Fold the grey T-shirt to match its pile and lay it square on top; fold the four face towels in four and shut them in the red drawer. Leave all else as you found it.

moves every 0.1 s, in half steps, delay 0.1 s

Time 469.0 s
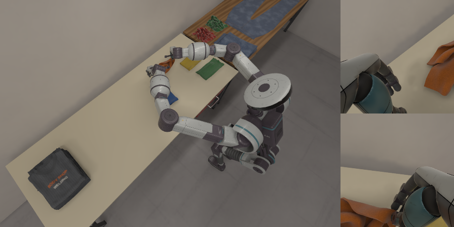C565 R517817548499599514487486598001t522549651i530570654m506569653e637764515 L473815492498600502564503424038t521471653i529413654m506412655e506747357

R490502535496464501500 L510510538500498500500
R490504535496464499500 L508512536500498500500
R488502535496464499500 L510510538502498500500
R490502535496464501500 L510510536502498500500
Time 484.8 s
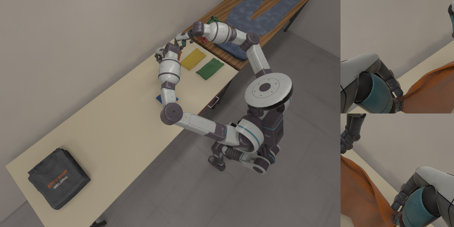C565 R530774533497600501411497546000t521550651i529570654m506568653e667747525 L494769494497600502569503428001t523451652i529429654m506430654e510732359

hold
hold
hold
hold
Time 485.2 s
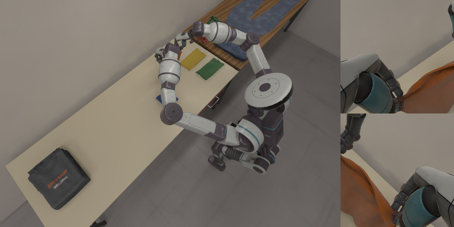C565 R530774533497600501411497546000t521550651i529570654m506568653e667747525 L494769494497600502569503428001t523451652i529429654m506430654e510732359

hold
hold
hold
hold
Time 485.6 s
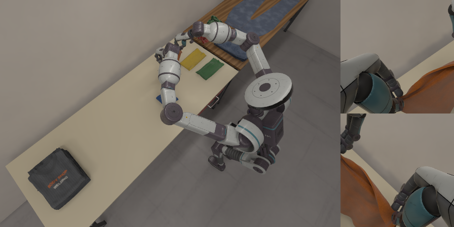C565 R530774533497600501411497546000t521550651i529570654m506568653e667747525 L494769494497600502569503428001t523451652i529429654m506430654e510732359

hold
hold
hold
hold
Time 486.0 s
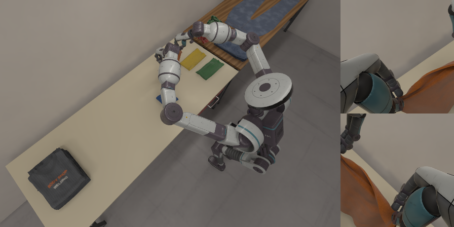C565 R530774533497600501411497546000t521550651i529570654m506568653e667747525 L494769494497600502569503428001t523451652i529429654m506430654e510732359

hold
hold
hold
hold
